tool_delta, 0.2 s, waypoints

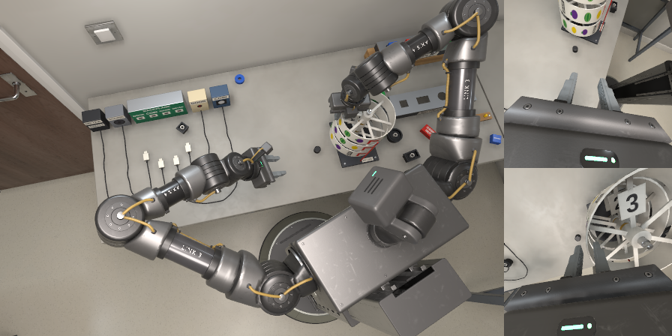R 284 1066 489, 0 100 0, 100 0 8, 20. L 77 1062 318, 66 71 25, 36 0 -93, 39. Base. Camera 1269, 0 96 28, 100 0 0

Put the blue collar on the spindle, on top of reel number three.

R512486471500503497500 L500501500500500500500 B500500500
